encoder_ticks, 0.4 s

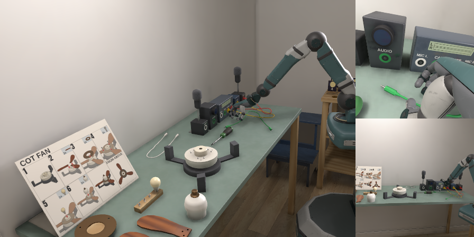R joints 7 24 117 -8 44, 642 -39 33, 32 38 -87, 76 -65 0, 15, tips 17 26 106, 17 68 108, 6 44 74. Torso joints 484. Base. Camera 463 1680 746, 27 -89 -37, -96 -25 -10
2130,2326,3381,1962,2545,15,17,26,106,17,68,108,6,44,74,484,0,0,2048

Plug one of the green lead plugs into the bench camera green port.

2127,2331,3376,1962,2546,15,17,25,106,17,68,108,6,44,74,484,0,0,2048
